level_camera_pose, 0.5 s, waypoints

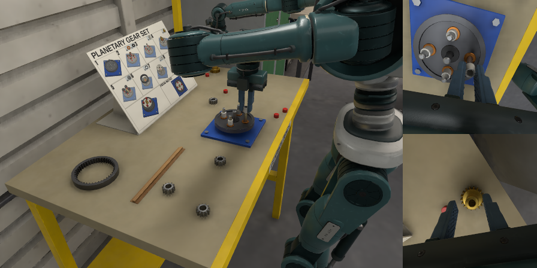R 36 492 1383, -14 98 16, 75 0 66, 40. L 120 472 857, 0 100 0, 90 0 -44, 15. Base. Camera 563, -2 55 83, 100 4 0
R509623596486598516575500566040 L530618464500600500590500456015 B500500500

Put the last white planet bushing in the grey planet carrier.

L530621464500600500590500456008
